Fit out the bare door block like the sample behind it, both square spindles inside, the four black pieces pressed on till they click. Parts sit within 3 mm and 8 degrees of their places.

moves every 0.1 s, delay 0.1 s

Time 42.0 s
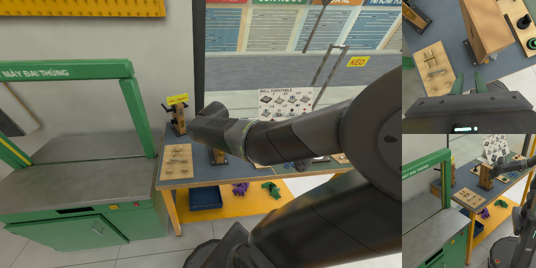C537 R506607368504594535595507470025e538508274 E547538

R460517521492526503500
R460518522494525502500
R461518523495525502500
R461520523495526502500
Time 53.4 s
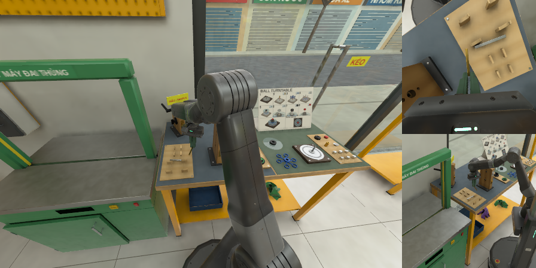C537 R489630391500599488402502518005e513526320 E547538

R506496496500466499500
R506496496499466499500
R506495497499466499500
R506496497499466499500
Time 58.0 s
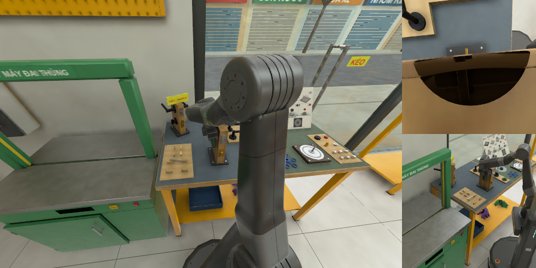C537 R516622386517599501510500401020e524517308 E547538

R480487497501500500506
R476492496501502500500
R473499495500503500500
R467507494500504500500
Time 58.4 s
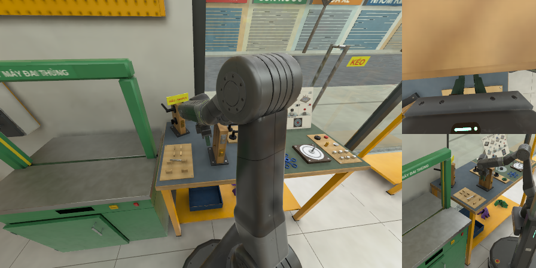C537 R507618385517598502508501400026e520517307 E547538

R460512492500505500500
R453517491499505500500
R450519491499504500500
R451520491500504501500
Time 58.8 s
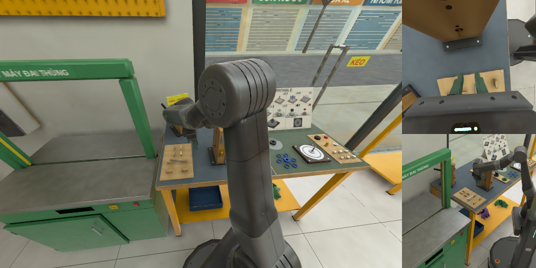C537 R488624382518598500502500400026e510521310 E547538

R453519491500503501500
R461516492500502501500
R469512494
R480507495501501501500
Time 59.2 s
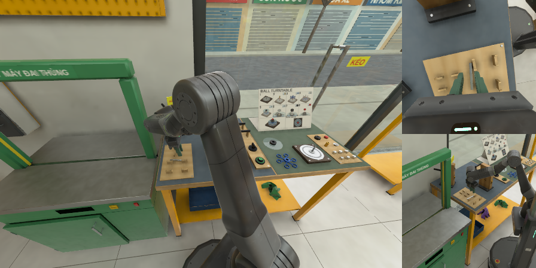C537 R469632379518598499498500400026e500527312 E547538

R489504497
R496501498
hold
R501500500
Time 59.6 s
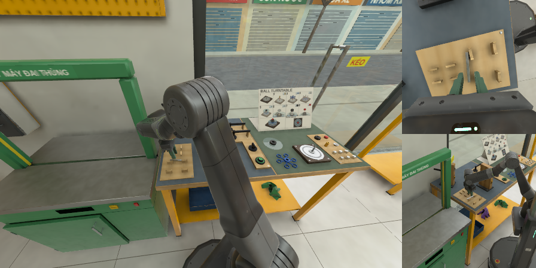C537 R464633378518598500497501400026e498527312 E547538

hold
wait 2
R492500501500500500487
R482501502
R478502502
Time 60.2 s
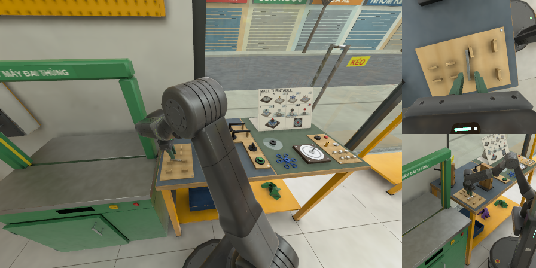C537 R460634378518598500497500400026e496529313 E547538

R480501502500501501500
R488500501
hold
hold
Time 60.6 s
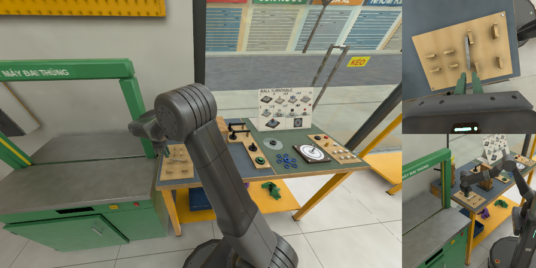C537 R455634379517599500496500400013e493531314 E547538

hold
R501500500
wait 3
R502506500
R503513499499499500500
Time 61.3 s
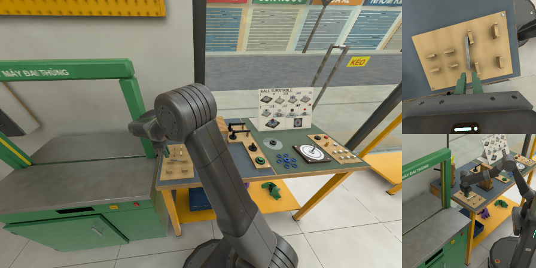C537 R455635379517599500496500400013e492532314 E547538

R504517499
R505516500
R504513500
R503509499
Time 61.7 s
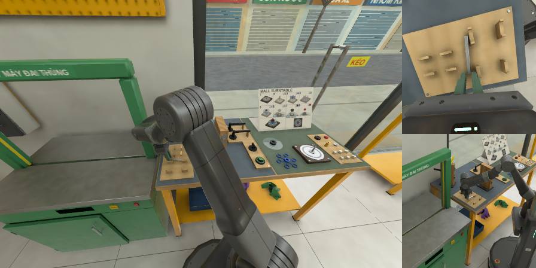C537 R456642379517599499497499400013e491534316 E547538

R502505500
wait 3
R501499499500500500487
hold
hold
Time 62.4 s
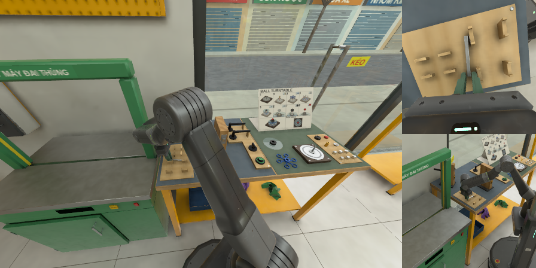C537 R456644379517599499497499400013e491534316 E547538

hold
hold
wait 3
R501495500
R501489500
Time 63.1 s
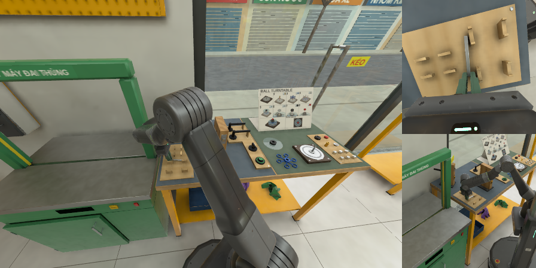C537 R456644379517599499497499400007e491534316 E547538

R501481500
R503476500
R509476501
R515478502500499499500
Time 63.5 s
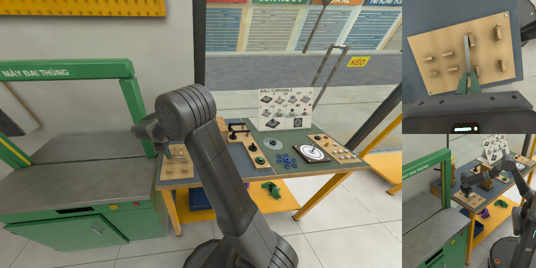C537 R457635379517599499497500400007e494530314 E547538

R524475503500497499500
R532470504500496500500
R540464506500496500500
R544461506500495500500
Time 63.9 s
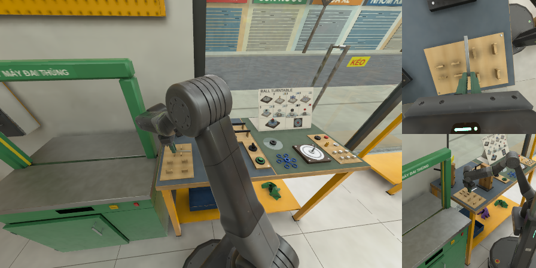C537 R468624381517599500501500400007e504524310 E547538

R545460506500495500500
R544461505500495500500
R538467504500496499500
R530474503500497499500
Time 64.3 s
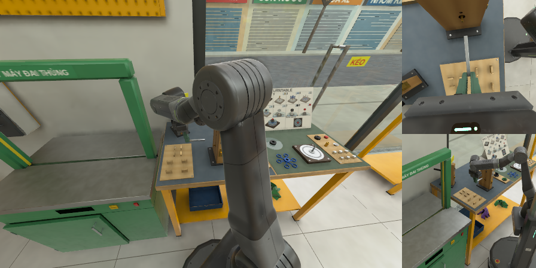C537 R487607383516599501509500400007e516517304 E547538

R520482503
R513489501
R506495500
hold
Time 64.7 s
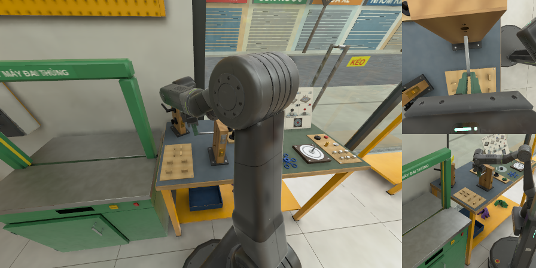C537 R495600384517599501511500401007e520516302 E547538

hold
hold
hold
R504499500
R507499500500499500500
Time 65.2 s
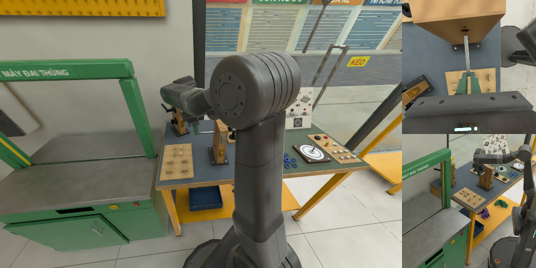C537 R495600384517598501511500401007e520516302 E547538

R511499501
R514500501
R517500501
R519499501
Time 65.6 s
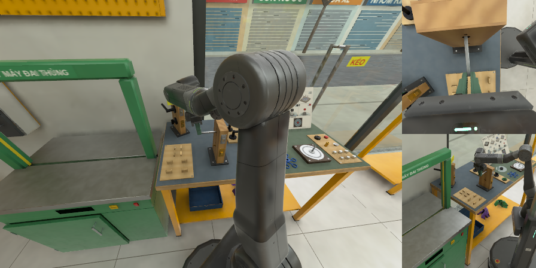C537 R500600385517599501511499401007e522515302 E547538

R520499502
R520499502
R520499502
R519500501
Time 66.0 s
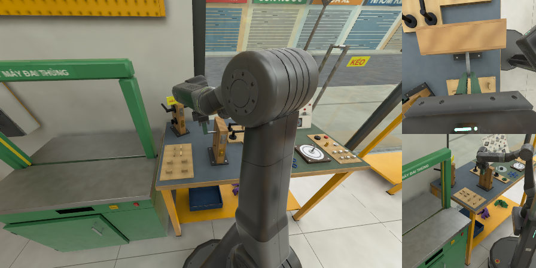C537 R508600386517599501511499401007e525514301 E547538

R515500501
R510499501
R505499500
hold
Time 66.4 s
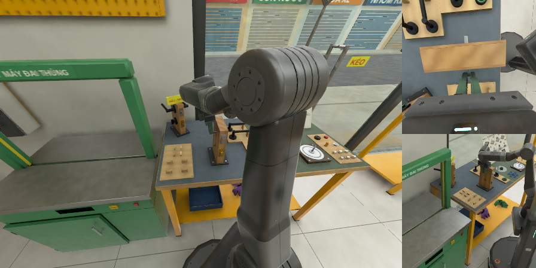C537 R513600387517599501511499401007e527514301 E547538

hold
hold
R501500500501500501513
hold
R501499500500500500500
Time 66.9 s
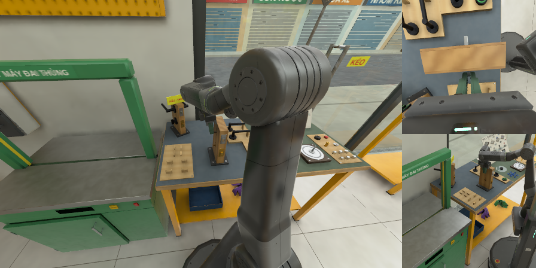C537 R514600387516599502511500401007e527514301 E547538

hold
hold
hold
hold
hold
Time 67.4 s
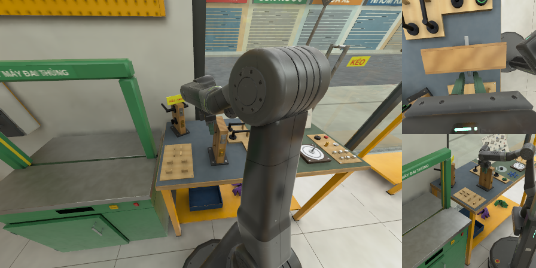C537 R514600387517599502511500401020e527514301 E547538

R497496498
R492492498
R488487498
R488482498501501501500
R496479499503504504500
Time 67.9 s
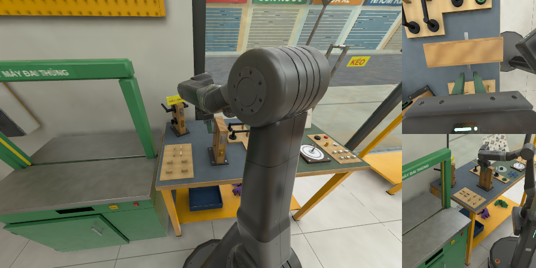C537 R510596386517599502511500401020e526514299 E547538

R507476501505507506500
R520472502507510508500
R528471503508513510520
R537475502509517511500
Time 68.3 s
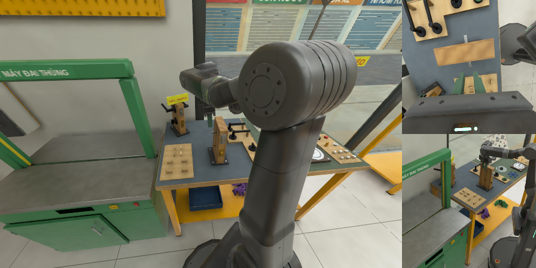C537 R514585387507599509498509400020e532511292 E547538

R543484503509520512500
R547497503508521513500
R547510504507522512500
R544521505506522512500
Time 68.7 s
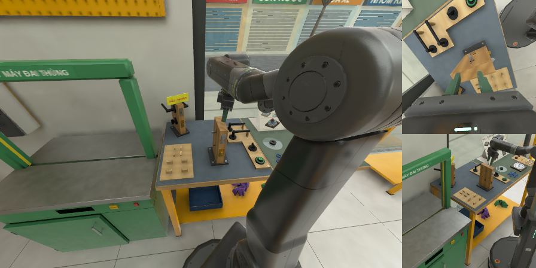C537 R533581389493597521466518408040e539509284 E547538

R540529506505521511500
R537535507504521511500
R535538507504521511500
R534539507505521510500
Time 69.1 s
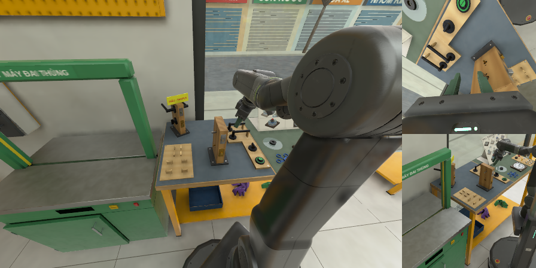C537 R550594392485594532435515425040e543509288 E547538

R533540507505522509500
R532540507505522509500
R532540506506522509500
R532538505506523508500
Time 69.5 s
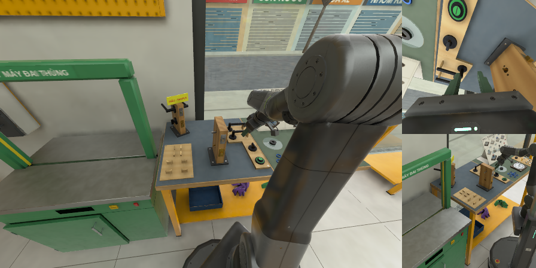C537 R564612395484588544413508451040e547512296 E547538

R530535504506522507500
R526529503505519505500
R521522501504515504500
R514515500502510503500
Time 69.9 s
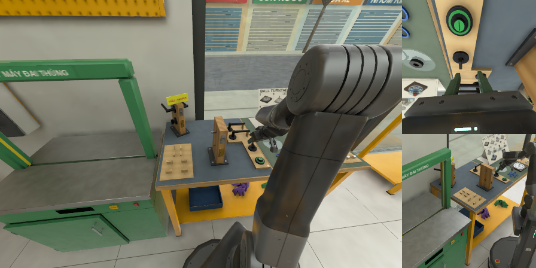C537 R576627397490583555402502481040e552514304 E547538

R509508499501506501500
R504503499501503500500
hold
hold
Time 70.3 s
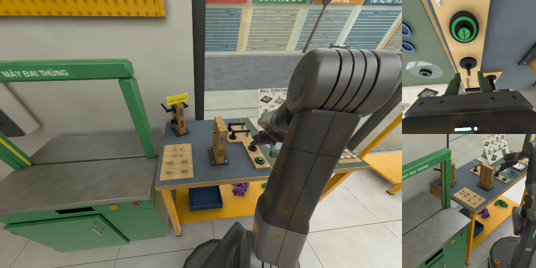C537 R580630398493582557401500489040e553515306 E547538

hold
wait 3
R498500499
hold
hold
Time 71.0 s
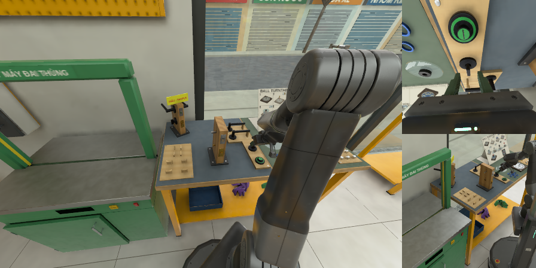C537 R579630397493582557401500489040e552515306 E547538

R500499499
hold
R500500499
R501505502
R501511506
R501514509500501500500
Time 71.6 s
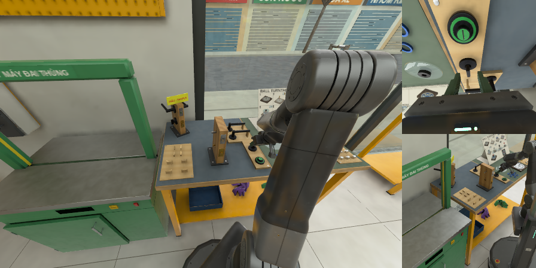C537 R579633399493582557401500489040e553516309 E547538

R500514510
R499512508
R499509505
hold
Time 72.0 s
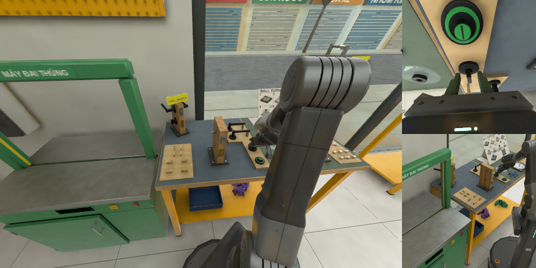C537 R579638403494582557401500489040e554519315 E547538

R500500500
R500499499
R500499499501500500460
hold
R500499499500500500500
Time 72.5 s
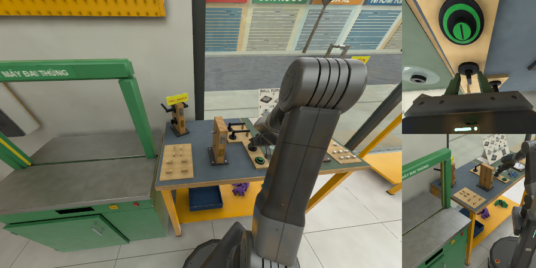C537 R579638403494582557401500489040e554519315 E547538

hold
hold
hold
hold
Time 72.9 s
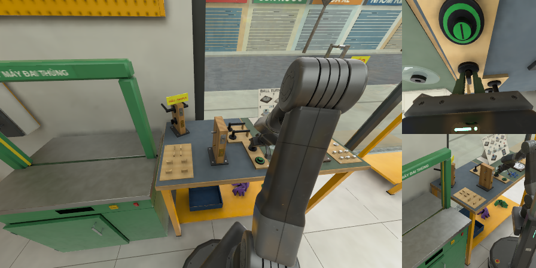C537 R579638403494582557401500489017e554519315 E547538

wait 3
R500495499
R500489498
R500483498
R499479498
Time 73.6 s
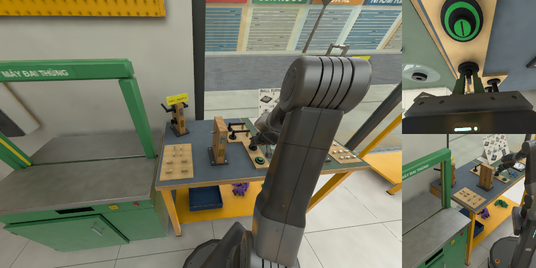C537 R579635403494582557401500489017e554518312 E547538

R496482496499498499500
R492488492498496498500
R486489485497493496500
R479487478495490494500
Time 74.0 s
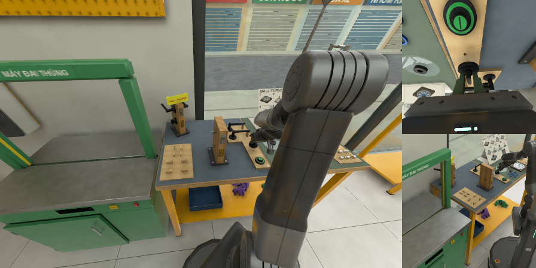C537 R576629399493584554401503483017e550515306 E547538

R472484471493488492500
R468482465492486490500
R466481462491485489500
R465482460491485489500
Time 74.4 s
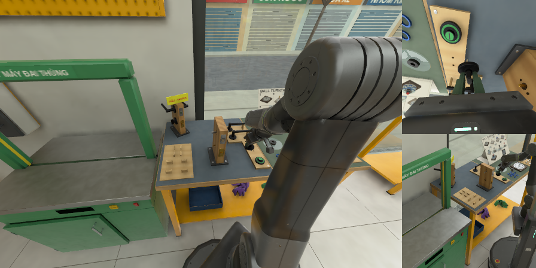C537 R563621385496590543408514463017e544510291 E547538

R465483460492485488500
R465483461493486487500
R464484462493486487500
R463486464494486487500
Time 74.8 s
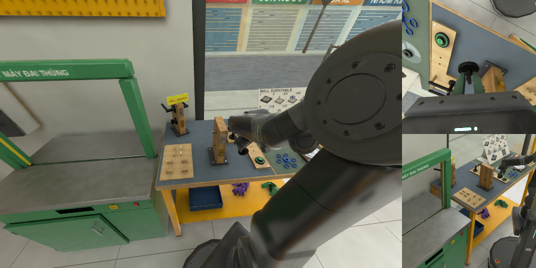C537 R547614369506594533422525442017e541508273 E547538

R461488469494486487500
R459490474494486486500
R457493483493485485500
R457496491492484483500
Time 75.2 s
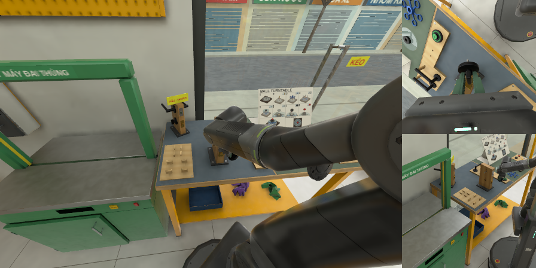C537 R530609358521594528444535425017e543508267 E547538

R459501502491484481500
R462504512490485479500
R468508520488485478500
R475511525487486478500
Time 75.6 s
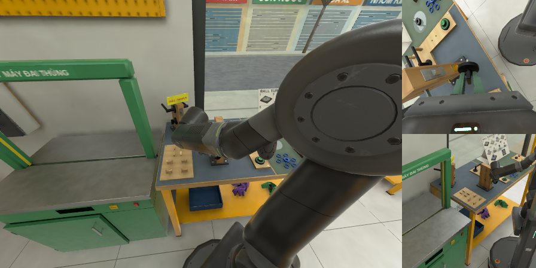C537 R513610362544587521474535410017e528510284 E547538

R483514529487488478500
R489516531487489478500
R495517532486490479500
R500518532486491481500
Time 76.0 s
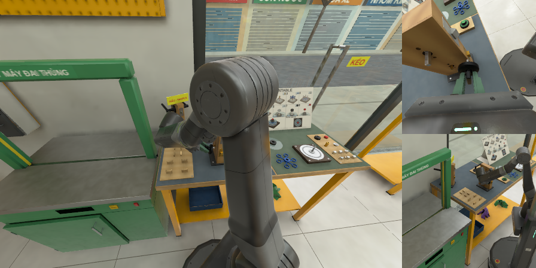C537 R508617375568572514500519402017e508520305 E547538

R503517527488493484500
R504514521491495487500
R504509514494497491500
R504505508496498495500
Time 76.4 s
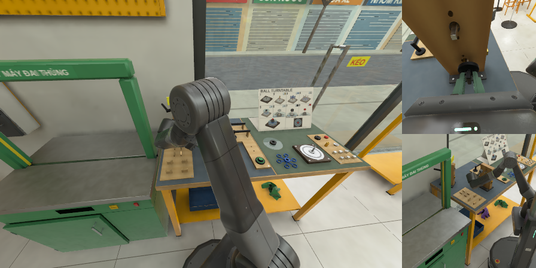C537 R509623385580559509510503401017e499531318 E547538

R502502503498499498500
hold
hold
hold
hold
